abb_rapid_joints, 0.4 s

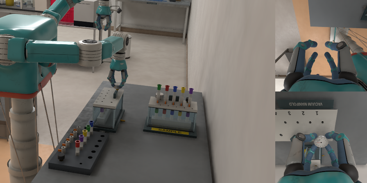R joints 92 16 -73 75 -89 90 -143, 452 38 986, 0 0 -100, 77 64 0, 34, tips 0 -23 123, 23 0 123, 0 25 123, -24 0 123. L joints 73 105 -45 114 -62 106 -14, 321 439 1171, -1 -1 -100, 66 -75 0, 33, tips 0 23 123, 23 0 123, 0 -23 123, -23 0 123. Torso joints 461. Base. Camera 564 -1541 1555, -1 93 -36, 100 4 8
T_ROB_R: MoveAbsJ [92.4,15.7,-73.4,74.6,-89.4,89.5,-142.8], vmax, fine, tool0;
T_ROB_R: g_MoveTo 34.4;
T_ROB_R: Set_thumb [0.0,-23.0,122.7];
T_ROB_R: Set_index [23.3,0.0,122.8];
T_ROB_R: Set_middle [0.0,24.8,122.8];
T_ROB_R: Set_ring [-24.4,0.0,122.8];
T_ROB_L: MoveAbsJ [73.0,105.3,-44.7,114.2,-62.5,106.1,-14.2], vmax, fine, tool0;
T_ROB_L: g_MoveTo 32.7;
T_ROB_L: Set_thumb [0.0,23.0,123.1];
T_ROB_L: Set_index [22.8,0.0,122.9];
T_ROB_L: Set_middle [0.0,-23.1,123.2];
T_ROB_L: Set_ring [-22.9,0.0,123.0];
Set_torso [460.5];
Set_base [0.0,0.0,0.0];

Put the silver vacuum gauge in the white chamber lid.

T_ROB_R: MoveAbsJ [91.4,15.4,-74.1,74.6,-90.2,88.6,-142.8], vmax, fine, tool0;
T_ROB_R: g_MoveTo 19.4;
T_ROB_R: Set_thumb [0.0,-9.5,116.7];
T_ROB_R: Set_index [5.3,2.0,114.8];
T_ROB_R: Set_middle [-2.0,4.8,113.8];
T_ROB_R: Set_ring [-4.4,2.0,113.8];
T_ROB_L: g_MoveTo 32.6;
T_ROB_L: Set_thumb [0.0,23.1,123.1];
T_ROB_L: Set_index [23.8,0.0,122.9];
T_ROB_L: Set_middle [0.0,-22.9,123.2];
T_ROB_L: Set_ring [-22.7,0.0,123.1];
Set_base [-0.2,0.0,0.0];
